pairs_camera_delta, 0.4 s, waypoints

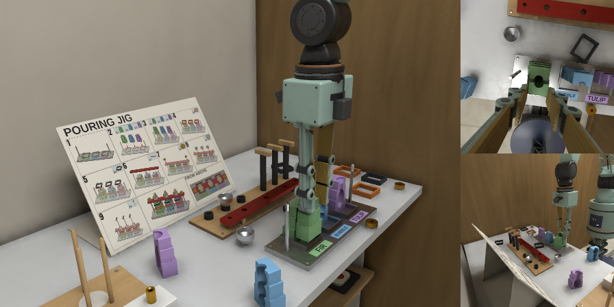R 171 87 746, 4 95 32, 69 -26 68, 38. Camera 456, -3 -95 -32

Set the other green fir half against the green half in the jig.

position x=-2 y=+8 z=+5 grip=-9
